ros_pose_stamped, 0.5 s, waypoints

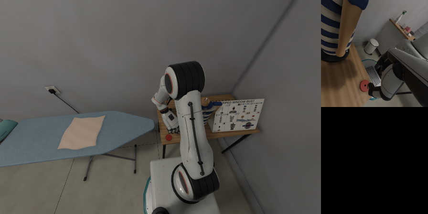R 428 -7 142, 0 -1 -100, -80 -60 1, 39, tips 21 25 168, 21 108 169, 9 62 106, -14 57 94, -30 55 85. Base. Camera 18 147 920, 64 -8 -76, -13 -99 0
pose: {position: {x: 0.4277, y: -0.0070, z: 0.1417}, orientation: {x: 0.893, y: -0.450, z: 0.000, w: 0.005}}
gripper: {position: 0.0390}
thumb: {thumb_x: 0.0205, thumb_y: 0.0249, thumb_z: 0.1683}
index: {index_x: 0.0212, index_y: 0.1084, index_z: 0.1694}
middle: {middle_x: 0.0087, middle_y: 0.0620, middle_z: 0.1056}
ring: {ring_x: -0.0139, ring_y: 0.0569, ring_z: 0.0940}
little: {little_x: -0.0300, little_y: 0.0553, little_z: 0.0847}
base: {forward: 0.0000, left: 0.0000, turn_left: 0.000}

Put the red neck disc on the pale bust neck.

pose: {position: {x: 0.4220, y: 0.0203, z: 0.0791}, orientation: {x: 0.866, y: -0.501, z: 0.001, w: 0.004}}
gripper: {position: 0.0391}
thumb: {thumb_x: 0.0204, thumb_y: 0.0243, thumb_z: 0.1687}
index: {index_x: 0.0210, index_y: 0.1084, index_z: 0.1694}
middle: {middle_x: 0.0087, middle_y: 0.0623, middle_z: 0.1058}
ring: {ring_x: -0.0140, ring_y: 0.0570, ring_z: 0.0941}
little: {little_x: -0.0296, little_y: 0.0554, little_z: 0.0849}
base: {forward: 0.0001, left: 0.0001, turn_left: 0.000}
